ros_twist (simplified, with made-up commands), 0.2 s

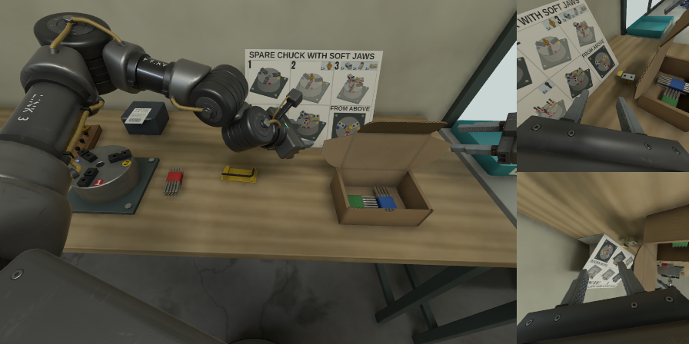R 737 -270 163, 36 78 -50, -91 19 -36, 53. L 605 101 162, 78 -37 -50, -58 -73 -36, 50. Base. Head 22 47. Camera 124 30 528, 63 25 -73, 37 -93 0

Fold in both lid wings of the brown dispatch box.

right_twist: {linear: {x: 0.002, y: 0.024, z: 0.001}, angular: {x: 0.00, y: 0.00, z: 0.00}}
right_gripper: {position: 0.053}
left_twist: {linear: {x: 0.012, y: -0.012, z: 0.001}, angular: {x: 0.00, y: 0.00, z: 0.00}}
left_gripper: {position: 0.050}
cmd_vel: {linear: {x: 0.000, y: 0.000}, angular: {z: 0.00}}
head: {pan: 0.00, tilt: 0.00}
